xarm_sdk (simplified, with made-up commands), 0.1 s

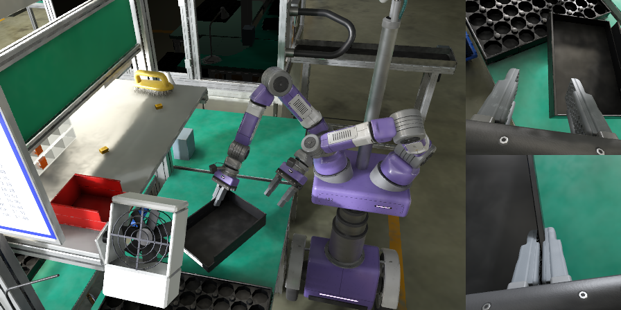R 312 -552 130, 53 -31 -79, -50 -87 0, 7. L 386 -309 269, 59 -49 -65, -60 -80 5, 56. Camera 1401 -167 1234, -77 -22 -60, -25 97 -3
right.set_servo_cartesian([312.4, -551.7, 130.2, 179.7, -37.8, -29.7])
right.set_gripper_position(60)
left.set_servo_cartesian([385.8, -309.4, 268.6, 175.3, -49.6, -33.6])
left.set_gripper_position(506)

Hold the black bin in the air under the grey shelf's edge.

right.set_servo_cartesian([312.7, -549.3, 130.1, 180.1, -37.9, -30.0])
right.set_gripper_position(2)
left.set_servo_cartesian([391.0, -347.4, 235.2, 178.0, -43.1, -31.5])
